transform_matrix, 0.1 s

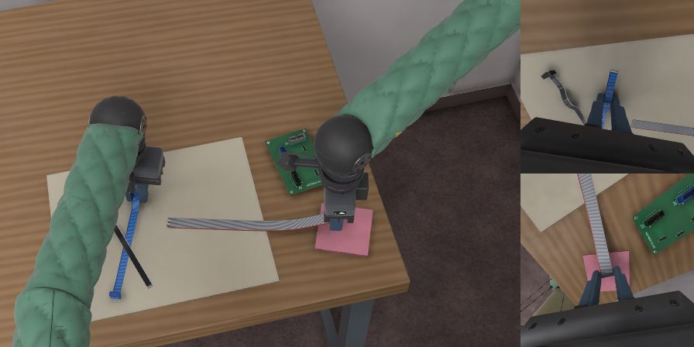R 588 -95 45, 0 1 -100, 65 -76 0, 24. L 882 94 18, 0 0 -100, -80 -60 0, 14. Camera 163 498 1308, 38 -38 -84, -73 -69 -2
right matrix: 0.758 0.653 -0.001 0.588 0.653 -0.758 0.006 -0.095 0.003 -0.005 -1.000 0.045; gripper: 0.024
left matrix: 0.598 -0.802 0.001 0.882 -0.802 -0.598 0.002 0.094 -0.001 -0.002 -1.000 0.018; gripper: 0.014

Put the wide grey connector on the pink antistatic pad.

right matrix: 0.764 0.645 -0.007 0.576 0.645 -0.764 0.003 -0.102 -0.003 -0.007 -1.000 0.039; gripper: 0.000
left matrix: 0.598 -0.801 0.001 0.883 -0.801 -0.598 0.002 0.094 -0.001 -0.002 -1.000 0.016; gripper: 0.013
